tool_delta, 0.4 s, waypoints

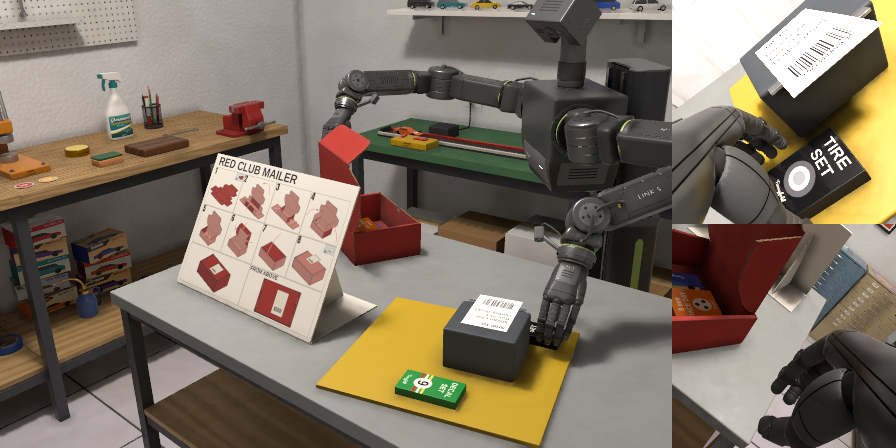R -2 483 1848, 7 99 -14, -61 -7 -79, 19, tips 13 23 105, 18 55 105, 3 55 105, -10 56 102, -23 58 92. L 353 609 1051, -9 100 3, 51 2 86, 70, tips 13 2 105, 18 -81 105, 4 -80 106, -10 -81 102, -23 -81 89. Base. Camera 645, -1 36 93, 100 4 0

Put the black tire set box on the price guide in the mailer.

R500500500500500500501t500500500i501500500m500500500l500501499 L499498517500500502469t500484500i500519500m500518500r500518500l501517502 B500500500
